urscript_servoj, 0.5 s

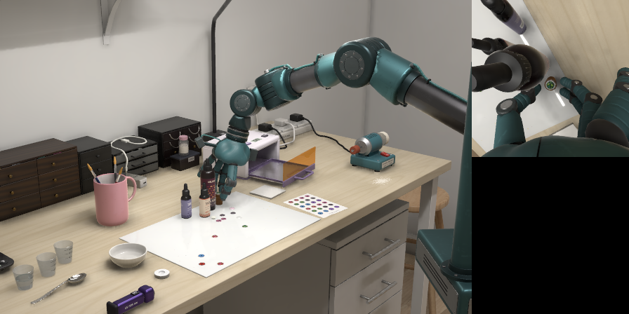R joints -47 63 57 -25 49 52, 475 639 41, -12 28 -95, 96 27 -4, 32, tips 0 -26 144, 35 103 129, 12 25 146, -12 25 146, -35 103 129. Camera -1246 676 702, 95 -4 -31, -5 -100 -1
servoj([-0.8189, 1.0995, 0.9958, -0.4416, 0.8639, 0.9127])
rq_move(189)
set_thumb([0.000, -0.026, 0.144])
set_index([0.035, 0.103, 0.129])
set_middle([0.012, 0.025, 0.146])
set_ring([-0.012, 0.025, 0.146])
set_little([-0.035, 0.103, 0.129])

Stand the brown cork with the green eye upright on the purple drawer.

servoj([-0.8245, 1.1193, 0.9844, -0.4340, 0.8528, 0.9101])
rq_move(196)
set_thumb([0.000, -0.024, 0.144])
set_index([0.035, 0.103, 0.128])
set_middle([0.012, 0.022, 0.146])
set_ring([-0.012, 0.022, 0.146])
set_little([-0.035, 0.103, 0.128])
